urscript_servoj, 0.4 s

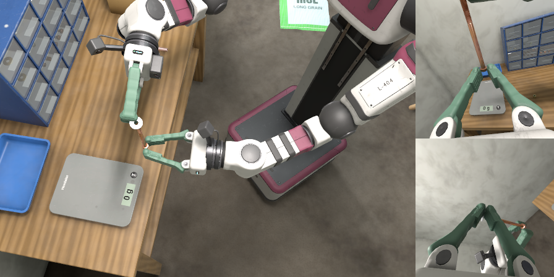R joints 41 11 75 -110 50 33, 626 -22 1127, 65 75 -12, 3 -18 -98, 0. L joints 26 -4 63 -90 31 87, 614 6 1003, 77 -64 0, -64 -77 0, 11. Torso joints 792. Camera 683 283 1722, -23 -29 -93, -83 56 3
servoj([0.7219, 0.1945, 1.3049, -1.9247, 0.8685, 0.5691]) # right
rq_move(254) # right
servoj([0.4556, -0.0783, 1.1076, -1.5731, 0.5333, 1.5215]) # left
rq_move(226) # left
set_torso([0.792])

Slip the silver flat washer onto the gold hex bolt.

servoj([0.7180, 0.1915, 1.3031, -1.9233, 0.8677, 0.5714]) # right
rq_move(255) # right
servoj([0.4554, -0.0784, 1.1085, -1.5737, 0.5335, 1.5221]) # left
rq_move(254) # left
